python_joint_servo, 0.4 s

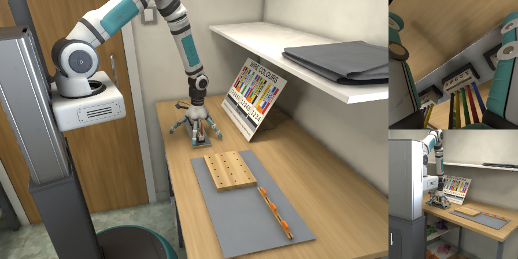R joints -9 51 111 4 22 20, 498 79 13, -6 2 -100, 97 -25 -6, 158, tips 0 -117 127, 113 -37 129, 69 94 130, -69 94 130, -109 -35 133. Torso joints 775. Base. Camera 23 -912 630, 37 80 -48, 90 -44 -4
arm.servo_j([-0.161, 0.885, 1.940, 0.078, 0.377, 0.342])
arm.gripper.move(0.158)
arm.move_thumb(0.000, -0.117, 0.127)
arm.move_index(0.113, -0.037, 0.129)
arm.move_middle(0.069, 0.094, 0.130)
arm.move_ring(-0.069, 0.094, 0.130)
arm.move_little(-0.109, -0.035, 0.133)
torso.move(0.775)
base.move(0.000, 0.000, 0.000)

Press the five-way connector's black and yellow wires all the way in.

arm.servo_j([-0.166, 0.867, 1.950, 0.081, 0.400, 0.343])
arm.move_thumb(0.000, -0.117, 0.128)
arm.move_index(0.112, -0.037, 0.129)
arm.move_middle(0.070, 0.095, 0.128)
arm.move_ring(-0.070, 0.095, 0.128)
arm.move_little(-0.111, -0.036, 0.129)
torso.move(0.773)
